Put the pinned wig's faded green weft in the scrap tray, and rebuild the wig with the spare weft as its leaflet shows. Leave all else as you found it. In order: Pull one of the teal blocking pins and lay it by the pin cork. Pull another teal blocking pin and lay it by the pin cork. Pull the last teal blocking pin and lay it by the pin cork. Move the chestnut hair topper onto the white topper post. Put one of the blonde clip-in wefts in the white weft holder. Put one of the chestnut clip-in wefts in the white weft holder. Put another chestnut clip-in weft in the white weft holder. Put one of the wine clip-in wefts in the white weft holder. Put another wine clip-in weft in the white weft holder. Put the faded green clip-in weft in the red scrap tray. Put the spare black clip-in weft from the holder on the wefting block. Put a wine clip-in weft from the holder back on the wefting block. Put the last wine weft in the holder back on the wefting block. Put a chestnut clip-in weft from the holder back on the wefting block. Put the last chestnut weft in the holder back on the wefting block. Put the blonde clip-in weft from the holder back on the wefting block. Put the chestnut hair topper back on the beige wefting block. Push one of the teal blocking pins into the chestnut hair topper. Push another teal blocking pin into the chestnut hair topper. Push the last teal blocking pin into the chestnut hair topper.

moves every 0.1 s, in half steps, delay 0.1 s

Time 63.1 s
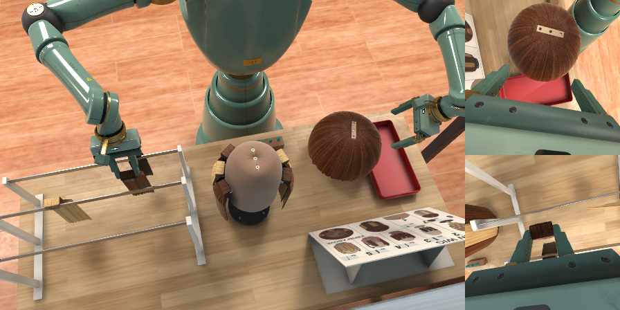C564 R428726338507594467402500480037e385671416 L619746383451586509519500598110e641690450

R408500475
R430500480
R443500481e498494501
R446498481
R448498477
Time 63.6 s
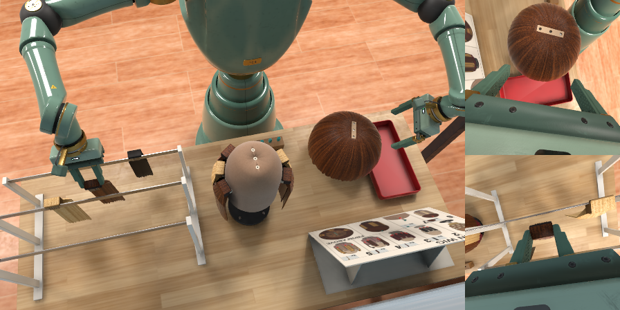C564 R407726332507594467402500480037e383671420 L619746383451586509519500598110e641690450

R458502478
R477500484
R491498494
hold
hold
